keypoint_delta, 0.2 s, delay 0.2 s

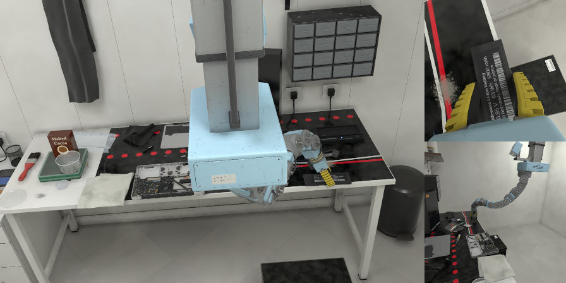R 419 1249 1453, 47 88 -1, -3 0 -100, 65. Base. Camera 1259, -5 57 82, 100 8 0

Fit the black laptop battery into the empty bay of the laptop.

R499478500500500489501500513
